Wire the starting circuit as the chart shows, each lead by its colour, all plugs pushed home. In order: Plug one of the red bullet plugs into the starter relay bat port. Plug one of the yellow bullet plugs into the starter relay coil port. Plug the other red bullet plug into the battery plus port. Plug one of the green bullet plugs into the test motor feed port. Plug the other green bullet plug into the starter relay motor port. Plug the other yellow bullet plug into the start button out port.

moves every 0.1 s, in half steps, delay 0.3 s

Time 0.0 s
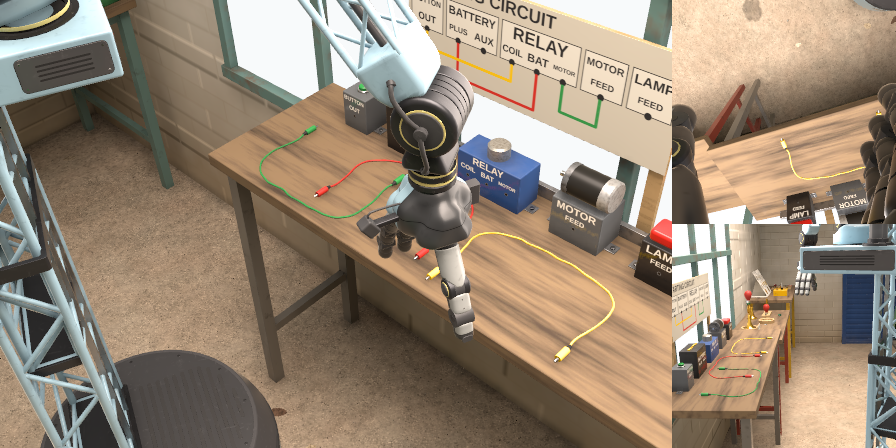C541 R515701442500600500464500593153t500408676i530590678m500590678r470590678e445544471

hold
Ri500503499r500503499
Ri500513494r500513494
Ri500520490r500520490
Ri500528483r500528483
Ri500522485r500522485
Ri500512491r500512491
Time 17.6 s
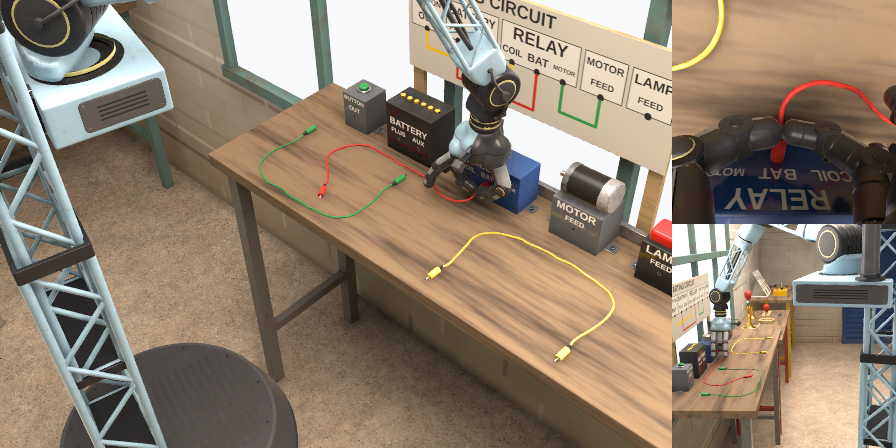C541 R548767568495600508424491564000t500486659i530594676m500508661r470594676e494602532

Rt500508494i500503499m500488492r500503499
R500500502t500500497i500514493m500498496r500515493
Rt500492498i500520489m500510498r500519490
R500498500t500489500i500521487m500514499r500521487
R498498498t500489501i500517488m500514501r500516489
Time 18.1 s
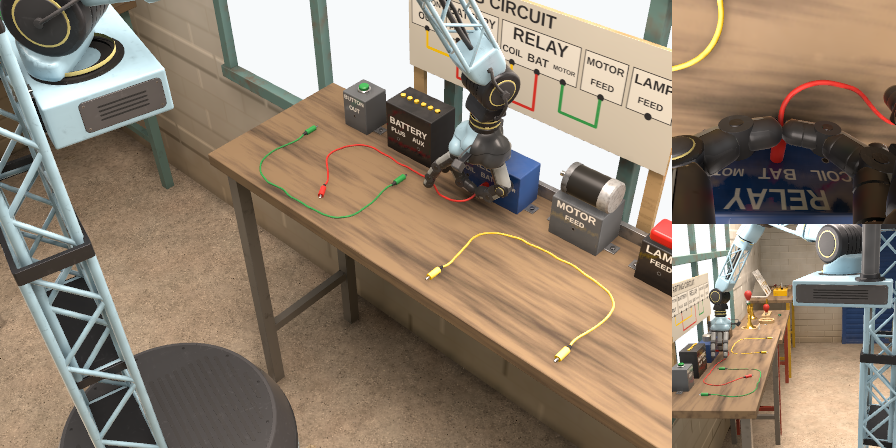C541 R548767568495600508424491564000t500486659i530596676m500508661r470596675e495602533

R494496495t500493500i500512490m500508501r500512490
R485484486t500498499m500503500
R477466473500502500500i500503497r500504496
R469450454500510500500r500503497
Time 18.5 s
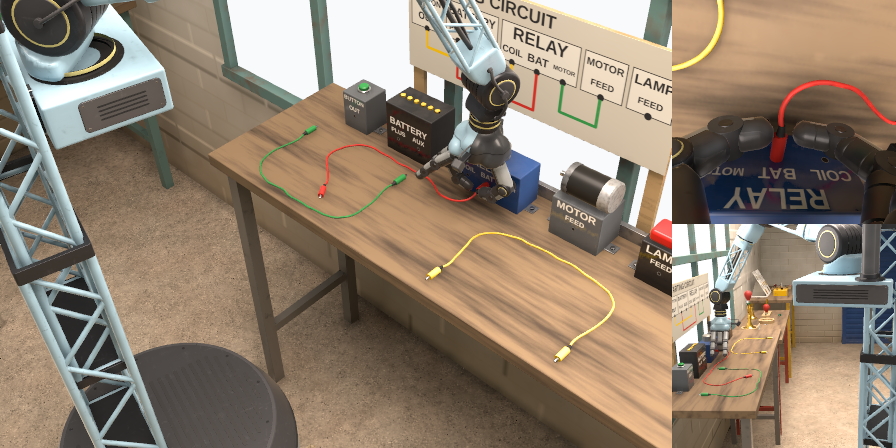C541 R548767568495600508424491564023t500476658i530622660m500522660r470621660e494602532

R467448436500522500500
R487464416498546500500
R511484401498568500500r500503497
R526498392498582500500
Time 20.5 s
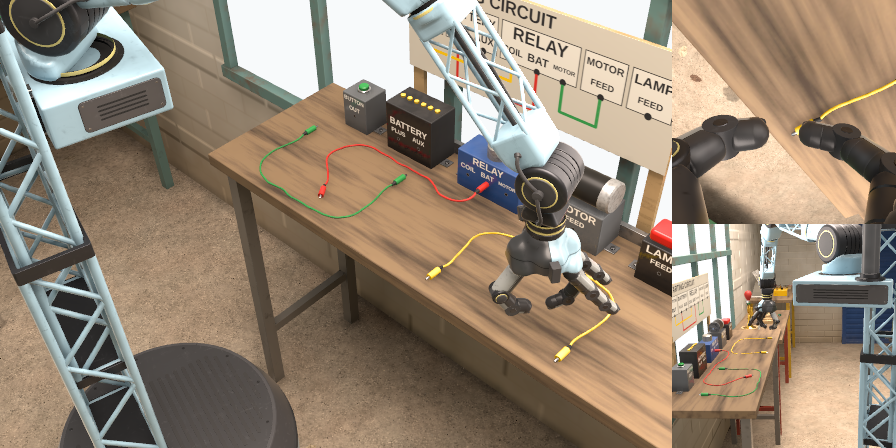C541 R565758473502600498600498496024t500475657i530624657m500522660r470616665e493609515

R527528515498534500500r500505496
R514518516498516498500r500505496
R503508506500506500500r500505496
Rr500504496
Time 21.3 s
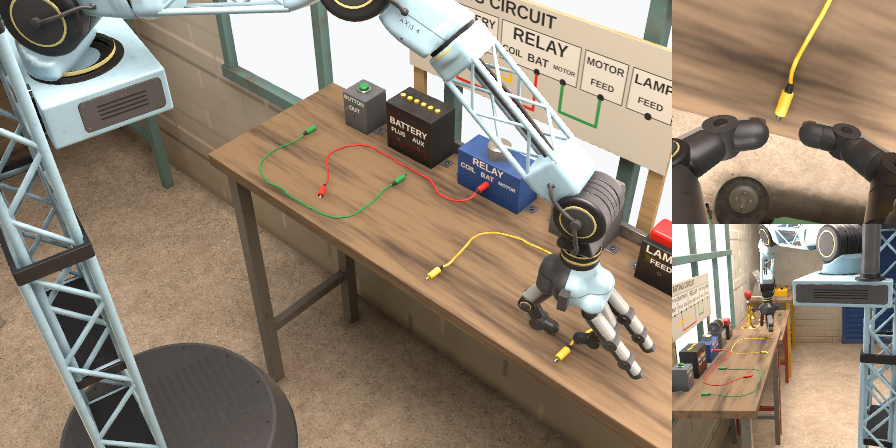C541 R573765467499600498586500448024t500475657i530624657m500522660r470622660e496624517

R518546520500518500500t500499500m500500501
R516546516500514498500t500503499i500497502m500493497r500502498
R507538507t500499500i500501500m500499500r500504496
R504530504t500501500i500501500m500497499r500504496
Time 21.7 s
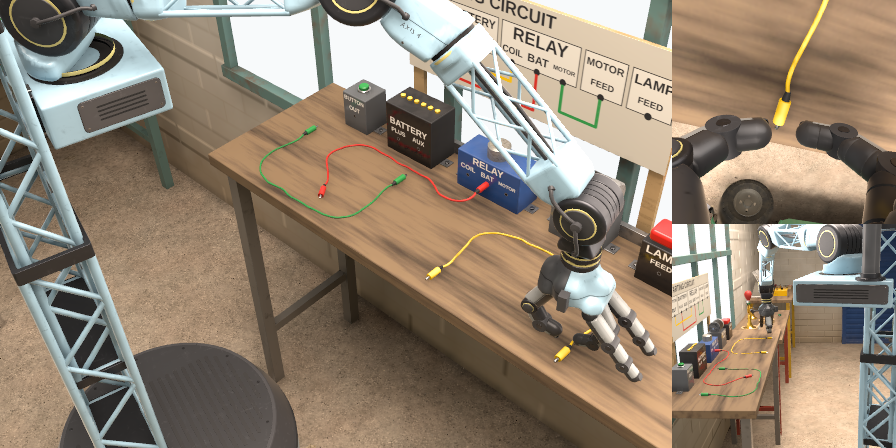C541 R576770470499600497581499441017t500479657i530624657m500519660r470621661e497631519

R500516502t500506497i500497503m500490495r500502498
R500506500500500500500t500501501i500499500m500501501r500505496
Rt500501501i500501499r500503497
Rr500505496
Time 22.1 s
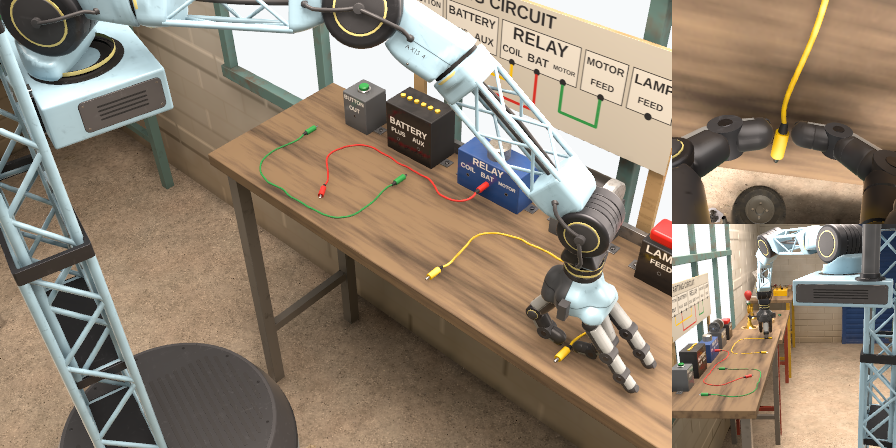C541 R577777471500600497579499438014t500479657i530625656m500516659r470620661e497637519

Rr500505496
Rt500502500i500503497m500499500
Rt500505500m500495500
Rt500505500
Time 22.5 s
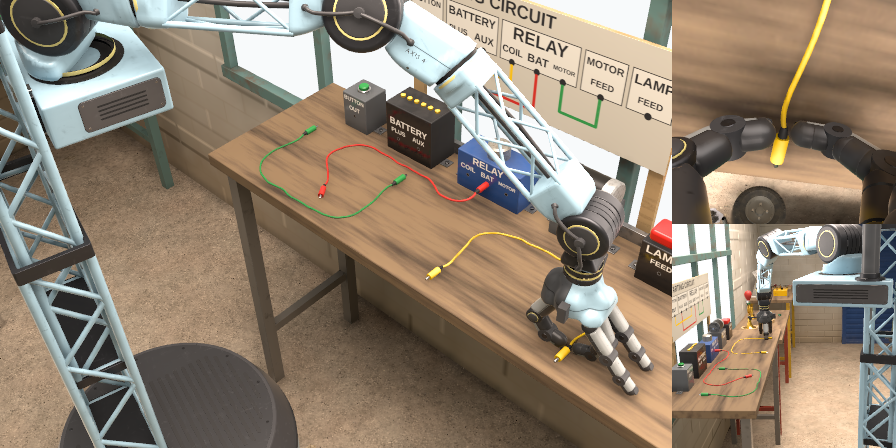C541 R577777471499600497579499438013t500481658i530622659m500516660r470620661e497637519

Rt500505500m500495500
Rt500504500m500495500
Rt500499500m500499500
Rt500502498i500502498m500495497r500497502
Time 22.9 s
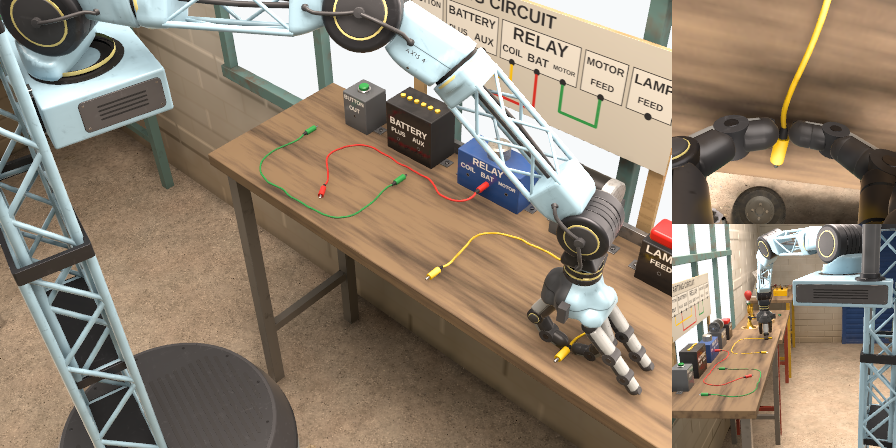C541 R577777471500600497579499438005t500485658i530621660m500513660r470625657e497637519

Rt500503498i500501499m500494497r500496504
R500496500i500500499r500494505
R500476500i500501499r500495504
R500454500i500501499
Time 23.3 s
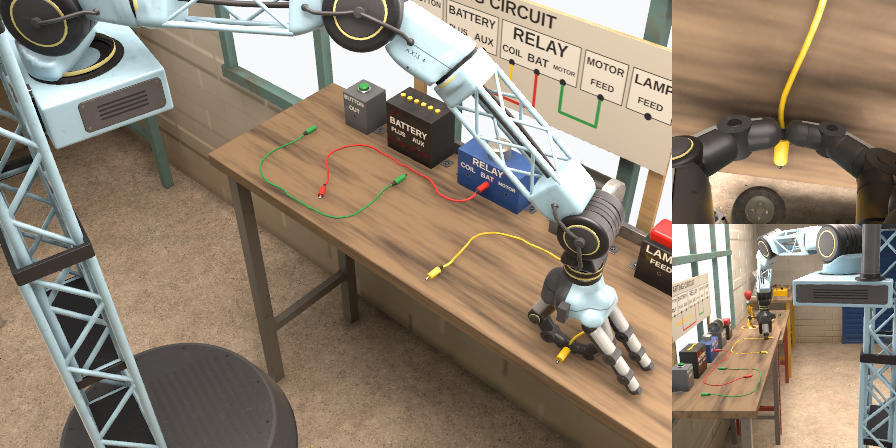C541 R577777471500600497579499438002t500486658i530620661m500511660r470623658e497637519

R500436500r500497502
R498430502
R493422509500492502500
R487422523500480502500
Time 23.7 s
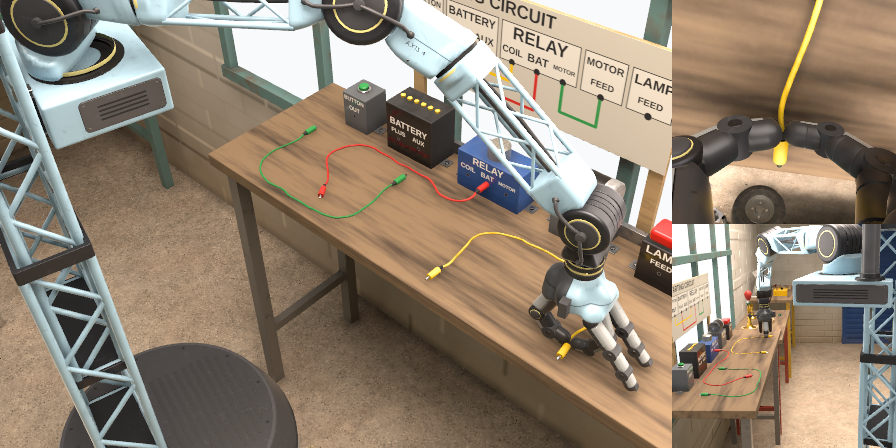C541 R577771471500600497579498438001t500486658i530617664m500510660r470617663e497630520

R472442549502454502500
R458468574502432504500
R450490591501418506500
R447496599501414506500
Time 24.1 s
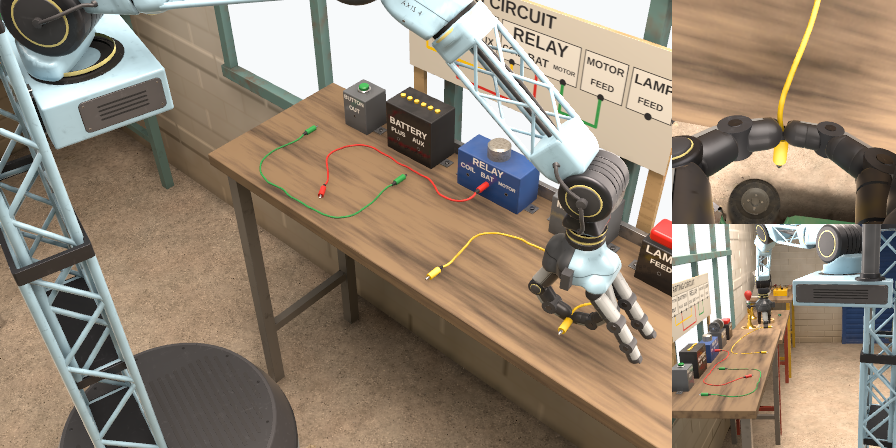C541 R575756474500600497585498447001t500486658i530617664m500510660r470616664e496613523

R445500599501412506500
R445500599501410506500
R445500599499410506500e486452533
R445500599499412506500e488456539
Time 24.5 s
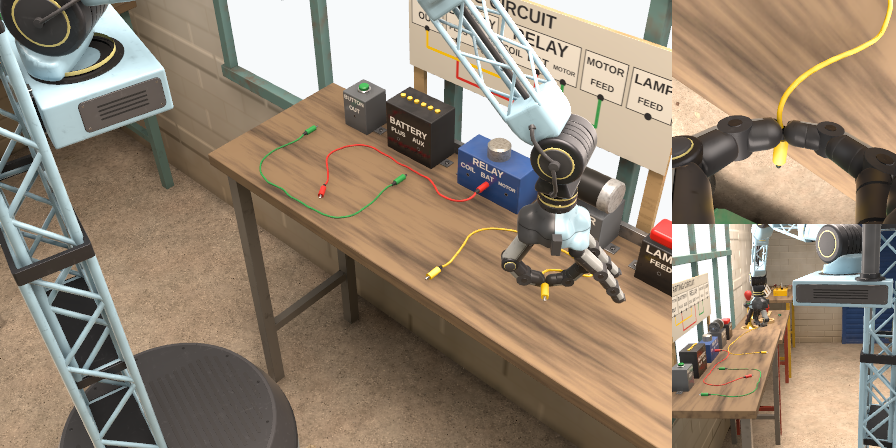C541 R563753495499600497599502511001t500486658i530617664m500510660r470616664e493598529

R445498599497412506500e488460539
R445500599497412506500e486462539
R445500597498412504500e485466541
R445500597498412504500
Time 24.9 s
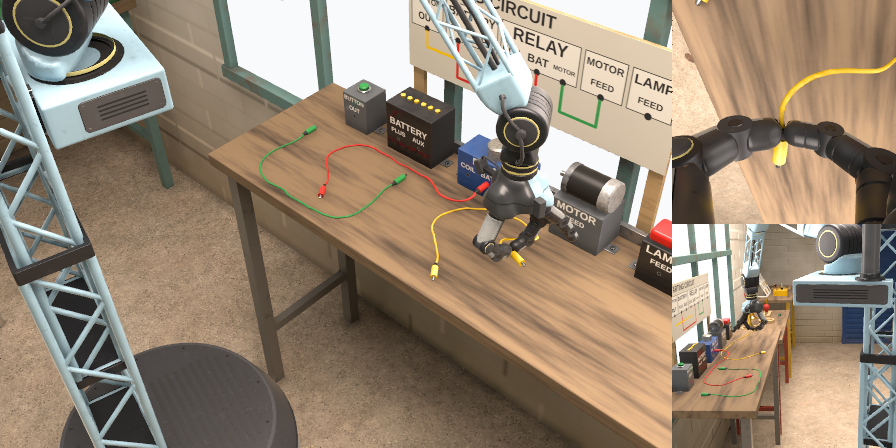C541 R553753513498600495578505563000t500486658i530617664m500510660r470616664e490588536

R445498599496412504500
R447498599496412502500
R445500599496412502500
R447502595496412502500t500504498i500503498m500495497r500499501
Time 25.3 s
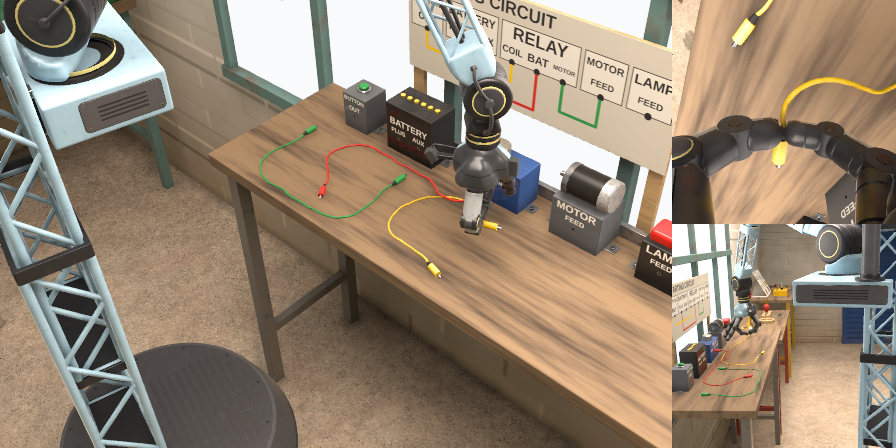C541 R541753533500600492524508597000t500486658i530617664m500510660r470616664e487581545

R456508592496418500500i500502498m500494497r500498502
R469518585496428500500t500505498m500493497r500497502
R490532569498446500500t500505497i500499500m500492496r500497502
R510544553498464500500t500506497i500496503m500491495r500497502
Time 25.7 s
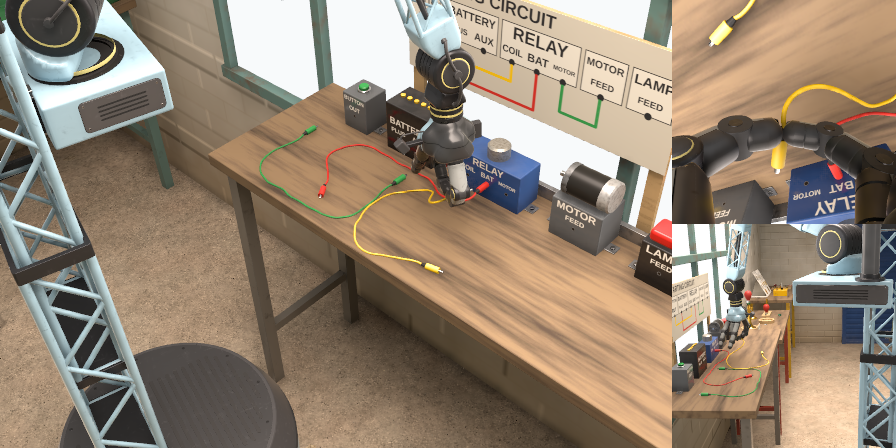C541 R530753554505599490461511591000t500487658i530618663m500509660r470616664e484577558

R524550537500478500500i500493505m500490495
R527546529500484498500t500507496m500490494r500497502
R524540523500488498500i500495503m500489494
R520534518500490498500t500508496i500496502m500488493r500497502
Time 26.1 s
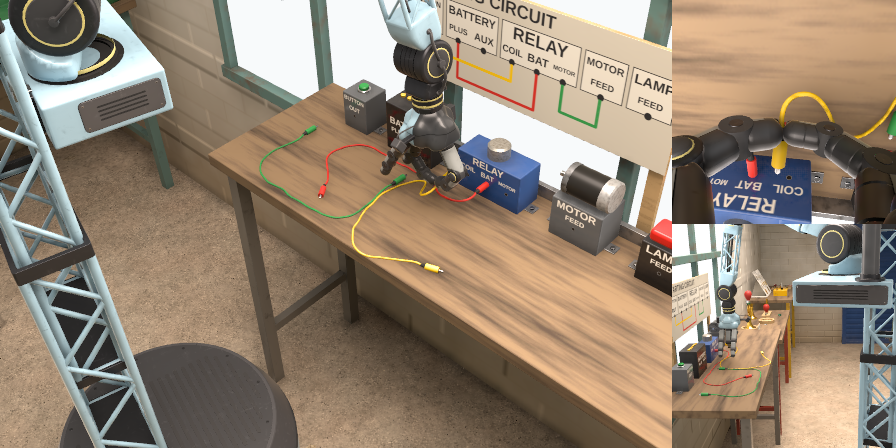C541 R530762568509599491430513570000t500487658i530614665m500509660r470612667e486584567

R513520511
R504506502500498500500t500509495i500498502m500487492r500497502
R500498500i500498502m500486491r500497502
hold
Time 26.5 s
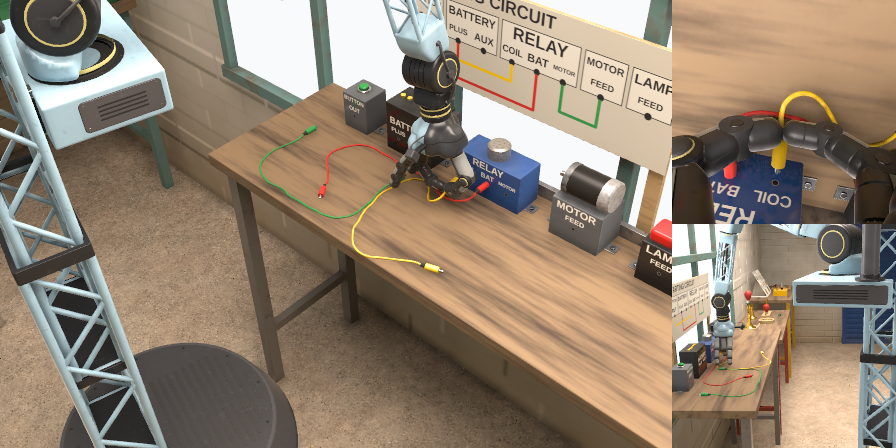C541 R534769572510599491426514565000t500487658i530609669m500509660r470610668e489592570

Rt500510494i500497502m500484490r500497502
hold
Rt500511493i500498501m500483489r500497502
hold
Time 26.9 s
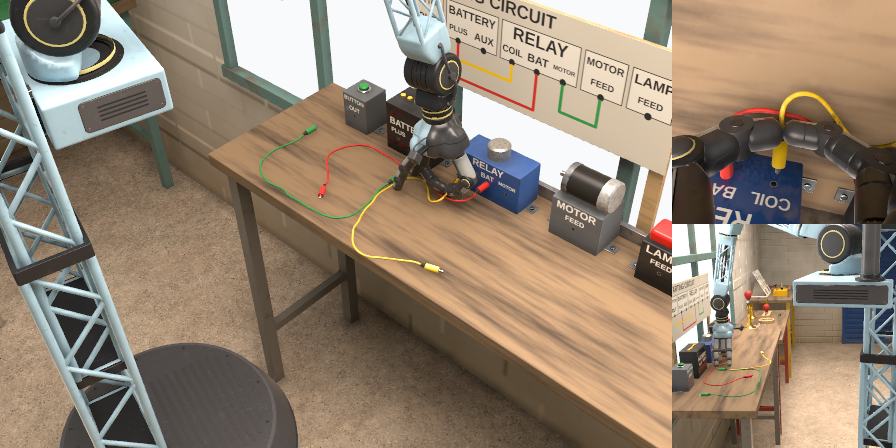C541 R534769572510599491425514565000t500487658i530607670m500509660r470607670e489592569

Rt500512493i500498501m500481488r500497501
Rt500512492i500497501
R504500502t500513492i500496502m500480487r500497501
R511504507i500495502r500496502
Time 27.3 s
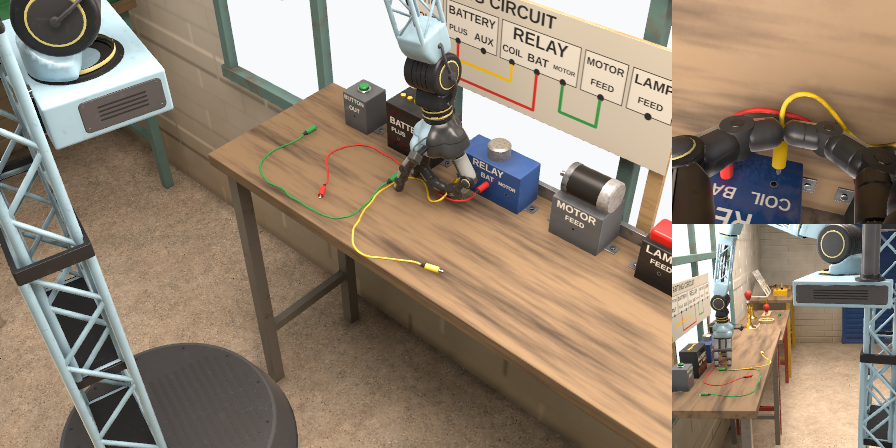C541 R534769572510599491425514565000t500488658i530604672m500509660r470604672e489592569

R517506512t500512493i500494503m500481488r500495503
R517504512t500511493m500482489r500495502
R513502509i500496502r500496502
R511500509500500498500m500483489
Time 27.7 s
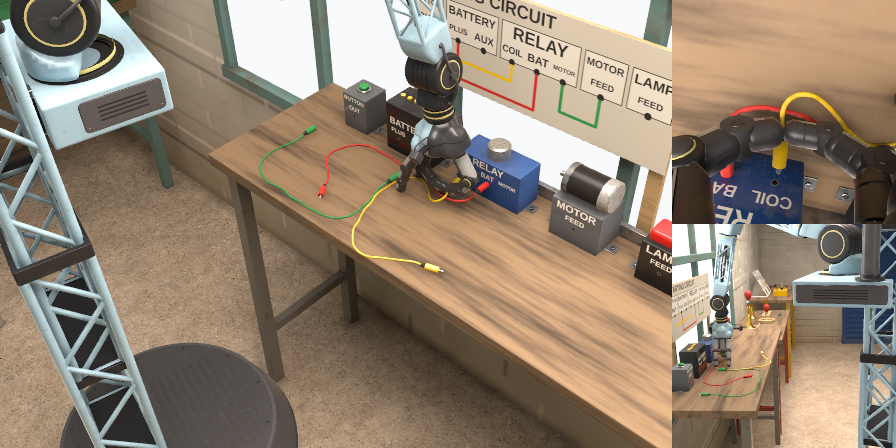C541 R536769573511599491425514565000t500488658i530600674m500509660r470600674e489593569

R507500507
R504500504
Rt500510494m500483490
hold
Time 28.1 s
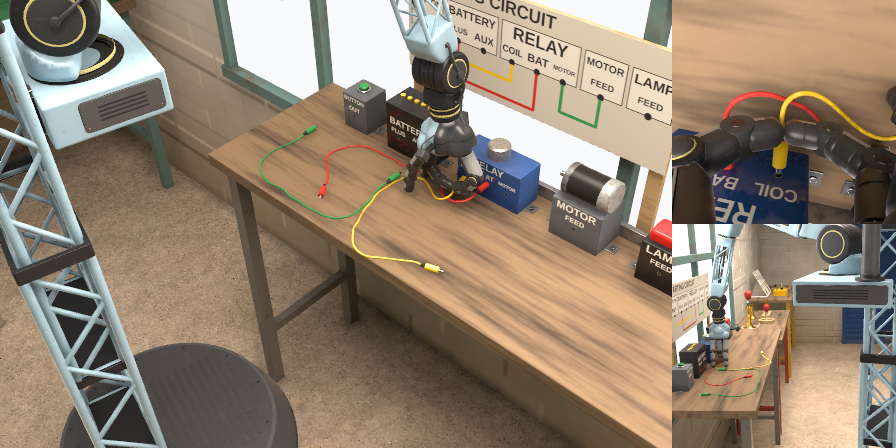C541 R538770575511599491425514565000t500488658i530595676m500509661r470596675e490594569

hold
R504496504
R505494507m500485490
R505490509t500510494m500485491
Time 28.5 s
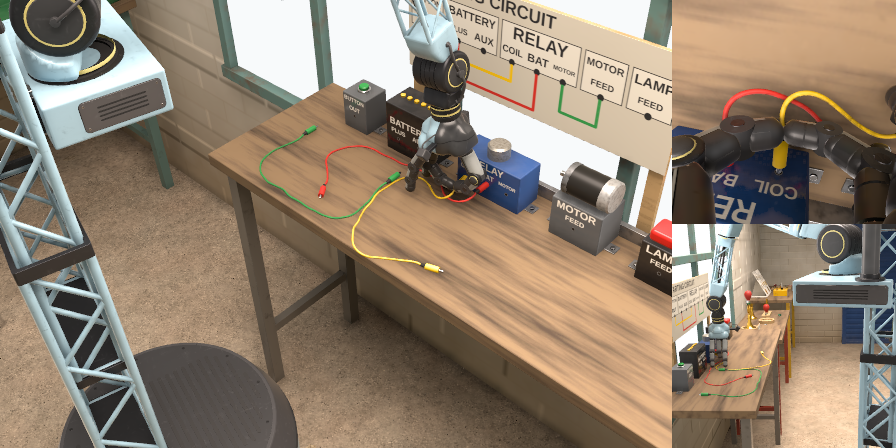C541 R538770575511599492425514565000t500488658i530595676m500509661r470596676e490594569

R507488511
R509488513r500499500
R512492515
R514492518m500485491
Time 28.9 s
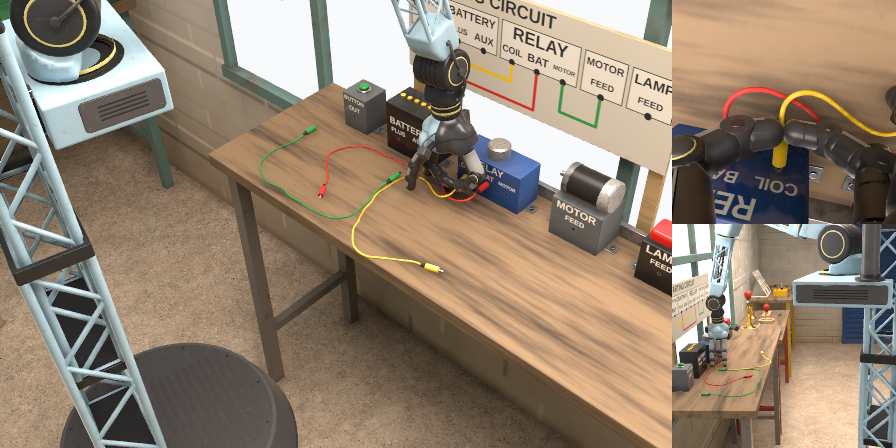C541 R539769576511599491425514565000t500488659i530595676m500509661r470595676e489593570

R512492515
Rt500510494
R513496513
hold
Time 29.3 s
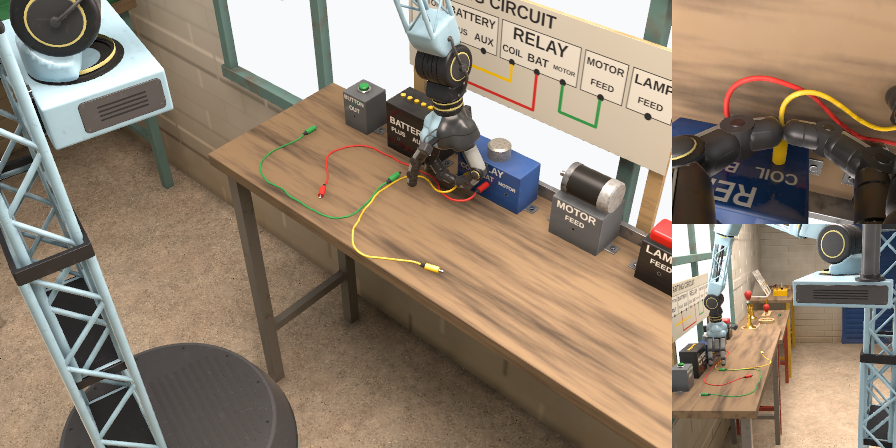C541 R540768577510599491426514565000t500487659i530595676m500509661r470594676e489593570

hold
R509496509
R506498505
R502498500
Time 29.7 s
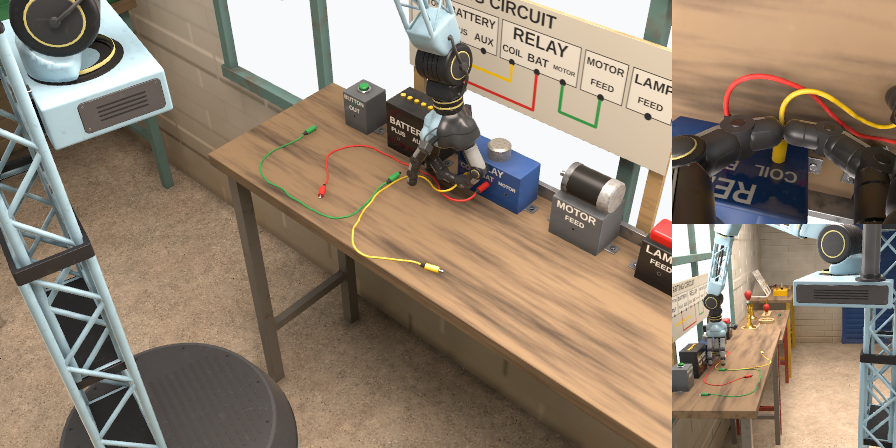C541 R540768577510599491426514565000t500487660i530595676m500509661r470594676e489593570

R498500498
hold
hold
hold
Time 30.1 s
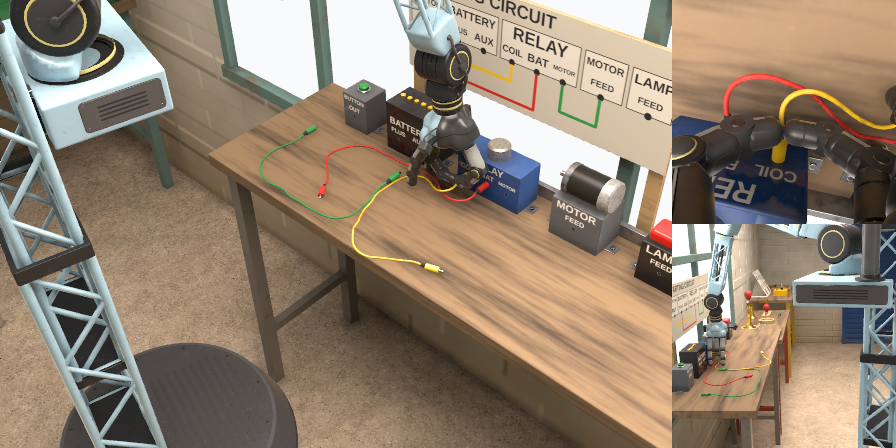C541 R540768577511599491426514565000t500487660i530595676m500509661r470594676e489592570

Rt500508494i500502499m500488492r500503499
R500498500t500500497i500514493m500498496r500513493
Rt500492498i500524486m500509498r500524485
Rt500488500i500522486m500513499
R498500498t500489500i500517487m500513501r500515490
R494498495t500493500i500507494m500507501r500508495
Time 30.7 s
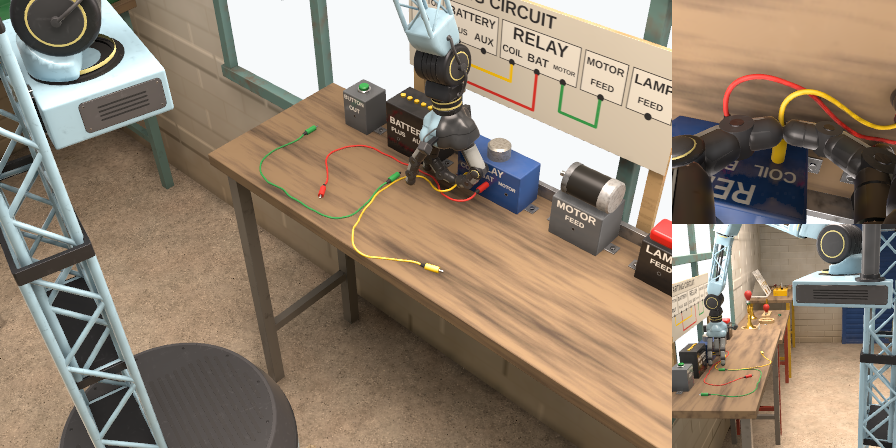C541 R540768577511599491425514565002t500486658i530608670m500510659r470606670e489592570

R485482486t500498499i500505496r500506496
R473464475500502500500i500502498r500504497
R451450467502512500500
R433448469502526502500i500502498
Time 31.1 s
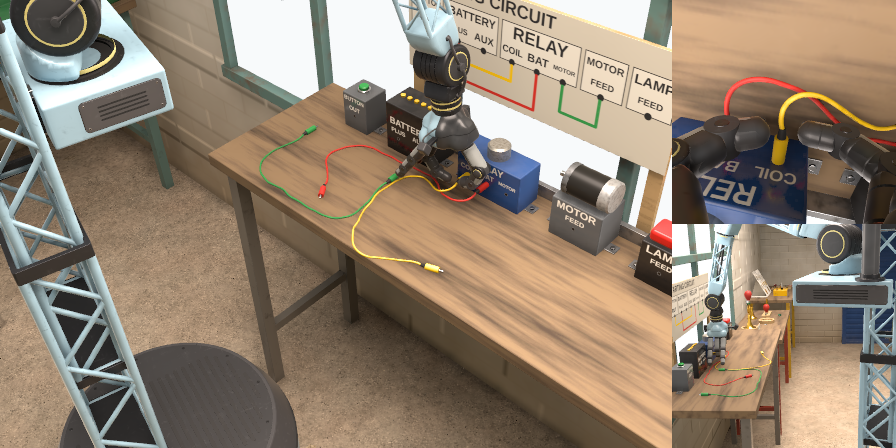C541 R538766576511599491425514565023t500476658i530623658m500522660r470623659e488591570

R419464485502550502500
R409484504504574502500
R404500518506588503500
R404502518506592503500
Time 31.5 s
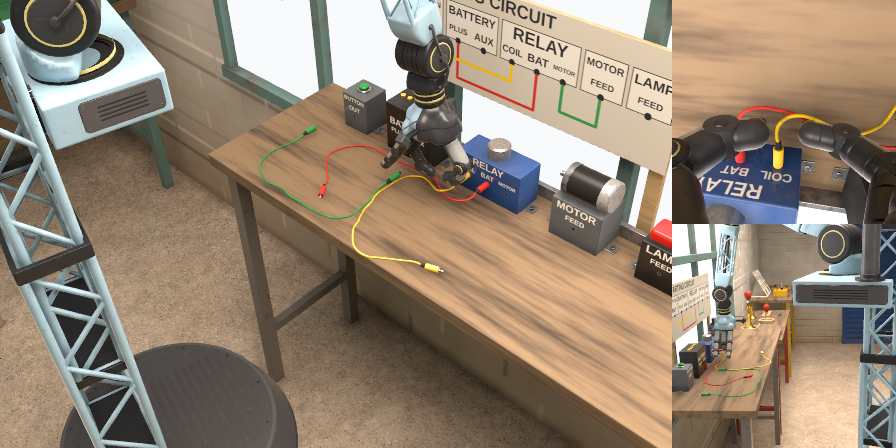C541 R523757570508599491445512582023t500476658i530622659m500522660r470625657e482579570

R404502518506590503500
R404502518506590501500
R401504519506590501500
R402504517504590498500
